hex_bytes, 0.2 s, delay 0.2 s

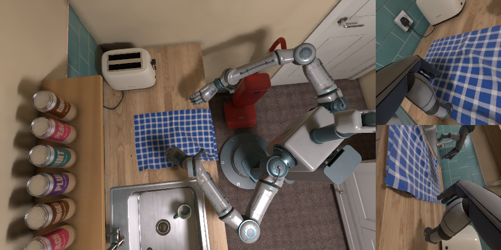R 57 1114 409, -61 78 16, -51 -23 -83, 70, tips 15 5 122, 21 90 123, 4 90 123, -13 90 119, -28 90 104. L -49 1100 93, 0 100 0, 81 0 -59, 70, tips 15 -5 122, 21 -90 123, 4 -90 123, -13 -90 120, -28 -91 104. Camera 1358, 0 98 22, 100 0 0

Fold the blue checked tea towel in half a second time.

86398482C8278E19654158008008008008008008008008008008008008008008008008008008008008003FE800800800800800800800800800800800800800800800
